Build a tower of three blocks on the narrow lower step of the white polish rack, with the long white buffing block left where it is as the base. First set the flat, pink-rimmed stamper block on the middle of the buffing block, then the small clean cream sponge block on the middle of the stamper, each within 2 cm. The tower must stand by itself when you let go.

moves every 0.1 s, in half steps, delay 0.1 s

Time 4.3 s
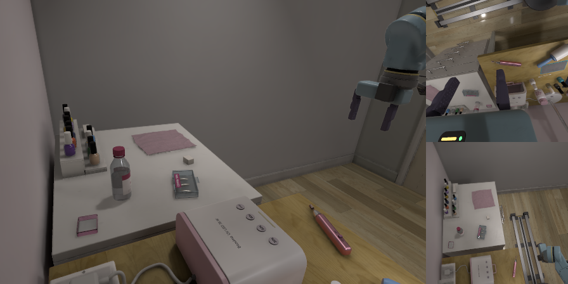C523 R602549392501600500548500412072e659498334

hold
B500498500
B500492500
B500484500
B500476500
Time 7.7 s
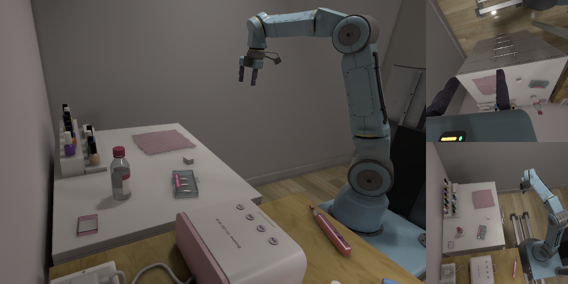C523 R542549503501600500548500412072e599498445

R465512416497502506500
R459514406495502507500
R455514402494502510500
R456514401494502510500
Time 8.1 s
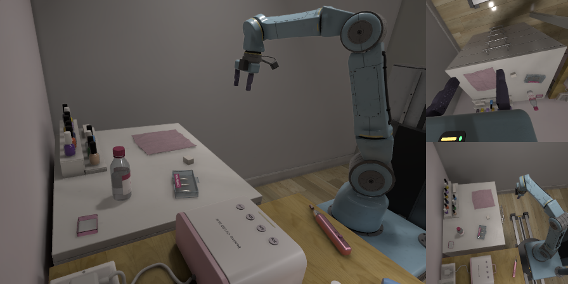C523 R534551487496600498547500412072e602496439

R456516401496502509500
R454516400496500509500
R455516402496502509500
R455516402494502510500
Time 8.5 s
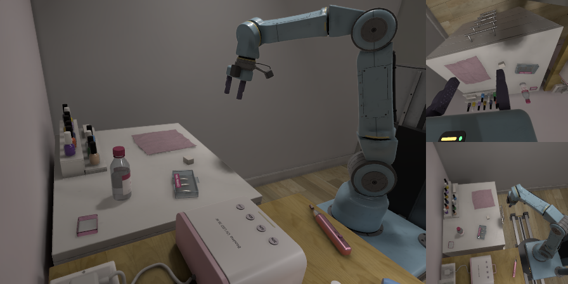C523 R524555465489599495546501411072e604495434

R455516402494502510500
R455516402496502509500
R455516402496502509500
R453516403494502510500
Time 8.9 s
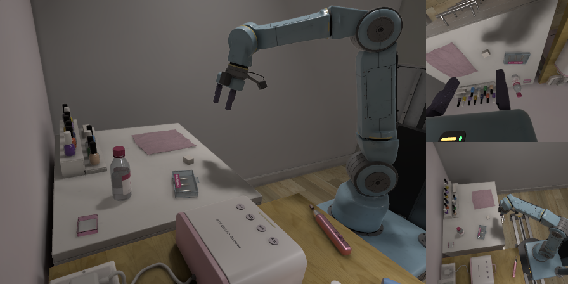C523 R514558443481598492544501410072e602495430

R452518405494502510500
R452518405496500509500
R452518405496500509500
R451520404496502509500
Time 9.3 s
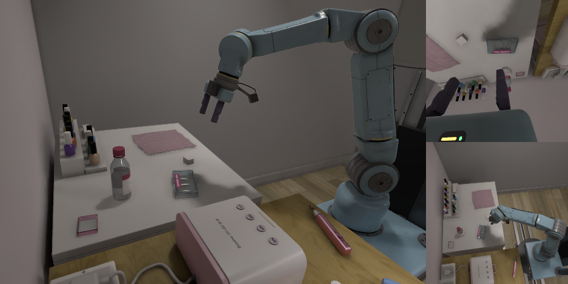C523 R503562422474596488543501410072e597496426

R449520405494502510500
R449518405494502510500
R449520407496502509500
R446522407496502509500
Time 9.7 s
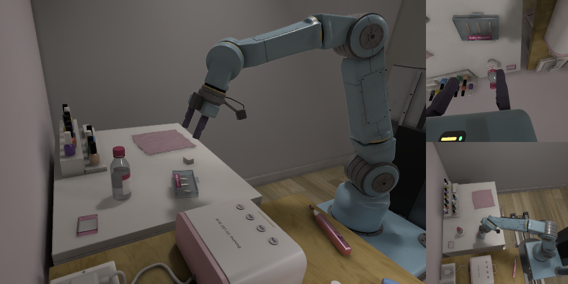C523 R491567398467593485542501409072e585501418

R446524411494502510500
R444524412494502510500
R439528415496502509500
R432532419496502509500
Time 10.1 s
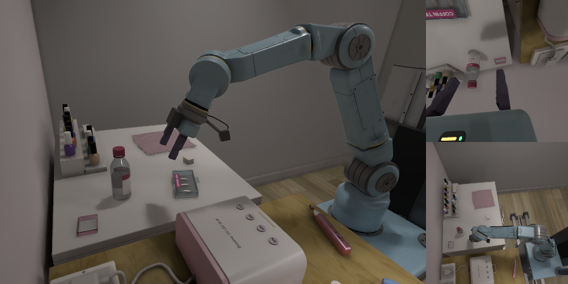C523 R480572380461590483541500409072e576506412

R425538432494502510500
R420544446496502509500
R417552457
R416558464
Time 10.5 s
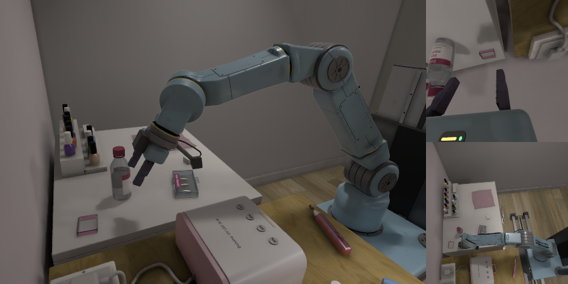C523 R464580365455587481540500408072e562519402

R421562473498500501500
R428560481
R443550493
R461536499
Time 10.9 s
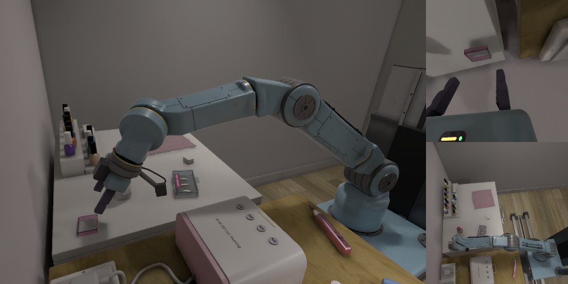C523 R447593358454587480540500408072e546539396

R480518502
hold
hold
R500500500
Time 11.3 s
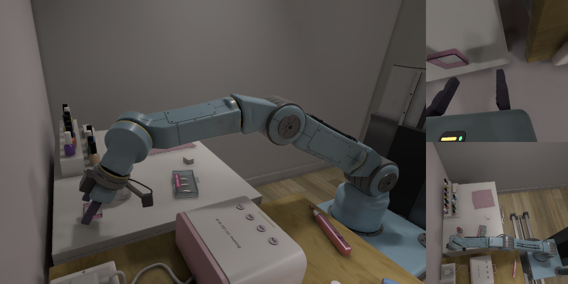C523 R441598358454587480540500408072e542547395

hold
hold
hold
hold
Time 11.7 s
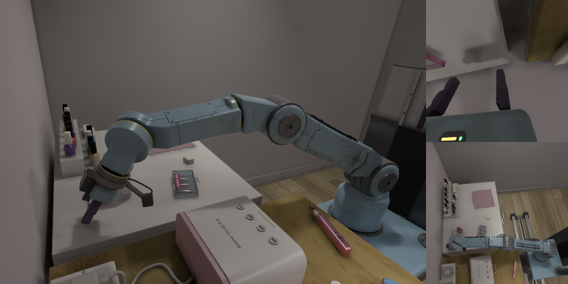C523 R441598358454587480540500408072e542547395

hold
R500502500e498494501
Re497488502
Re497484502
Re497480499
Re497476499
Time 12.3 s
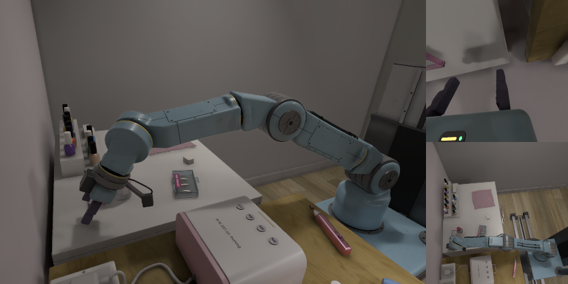C523 R441598358454587480540500408072e541545396

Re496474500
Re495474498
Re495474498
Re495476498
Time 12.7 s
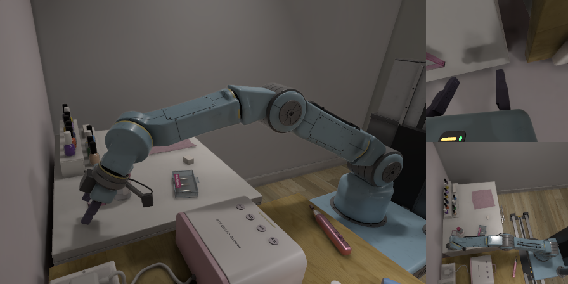C523 R441598358454587480540500408072e541539395

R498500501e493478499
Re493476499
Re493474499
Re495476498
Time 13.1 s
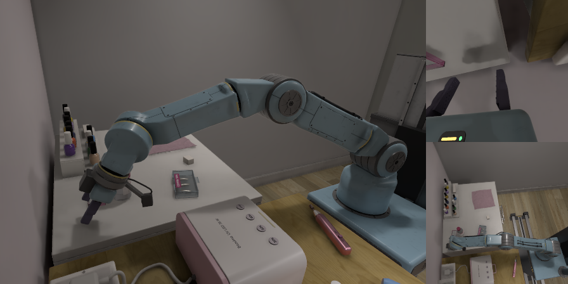C523 R441598358454587480540500408072e539534395

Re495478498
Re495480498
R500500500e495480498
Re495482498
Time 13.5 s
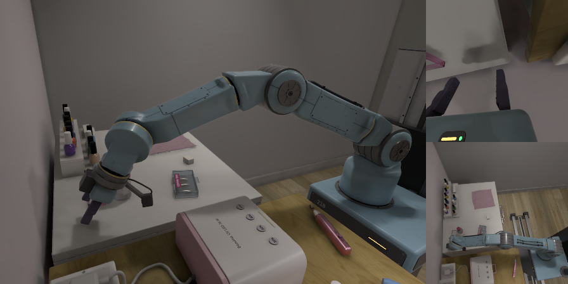C523 R441598358454587480540500408072e538529395

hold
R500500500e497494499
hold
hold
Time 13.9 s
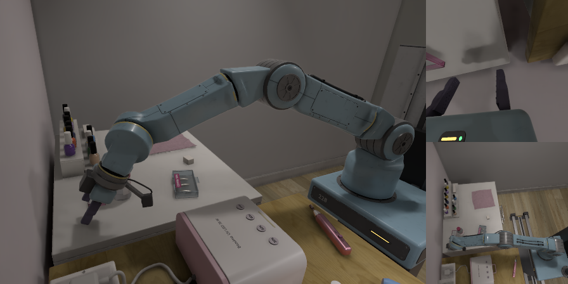C523 R441599358454587480540500408072e537527395

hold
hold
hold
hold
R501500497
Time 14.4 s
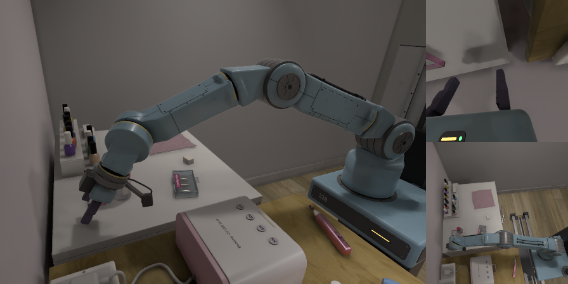C523 R441598358454587480540500408072e537526395

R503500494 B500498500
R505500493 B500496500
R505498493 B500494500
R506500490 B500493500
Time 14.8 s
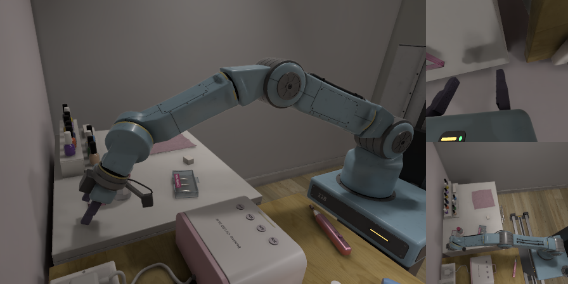C523 R442598358454587480540500408072e537526395

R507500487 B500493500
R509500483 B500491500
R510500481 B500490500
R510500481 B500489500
